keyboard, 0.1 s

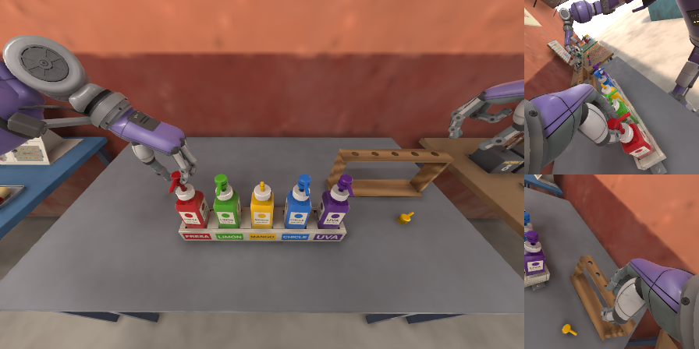R 440 205 314, 0 100 0, -50 0 87, 33, tips 15 23 124, 23 71 125, 7 71 125, -10 40 66. L -181 264 259, 3 100 1, -100 3 2, 18, tips 15 -29 124, 24 -62 125, 6 -63 126, -10 -43 56. Base. Head 0 45. Camera 492, 0 71 71, 100 0 0

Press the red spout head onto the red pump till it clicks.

L> f1 x15
